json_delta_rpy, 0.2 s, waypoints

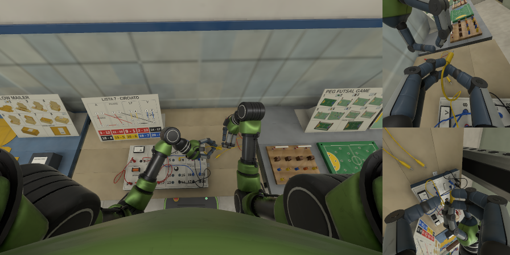R 368 -161 226, -45 27 -86, -89 0 46, 18, tips 0 -18 129, 12 17 130, -12 17 130. L 350 -109 215, 25 -87 -42, -90 -5 -43, 0, tips 0 6 143, 12 -9 145, -12 -2 144. Base. Head 0 62. Camera 96 0 905, 47 0 -88, 0 -100 0

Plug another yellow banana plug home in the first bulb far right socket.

{"right": {"position": {"x": 13.7, "y": -19.1, "z": 4.1}, "rotation": {"roll": 3.6, "pitch": 2.6, "yaw": -18.4}, "grip": 0.12, "thumb": {"thumb_x": 0.0, "thumb_y": 1.7, "thumb_z": -0.7}, "index": {"index_x": 0.0, "index_y": -1.0, "index_z": 0.0}, "middle": {"middle_x": 0.0, "middle_y": -0.8, "middle_z": 0.0}}, "left": {"position": {"x": -31.0, "y": 41.6, "z": 7.8}, "rotation": {"roll": 11.2, "pitch": 5.3, "yaw": 13.1}, "thumb": {"thumb_x": 0.0, "thumb_y": -8.0, "thumb_z": -3.7}, "index": {"index_x": 0.0, "index_y": 7.9, "index_z": -3.1}, "middle": {"middle_x": 0.0, "middle_y": 3.0, "middle_z": -1.2}}, "base": {"forward": 0.0, "left": -0.2, "turn_left": 0.0}}
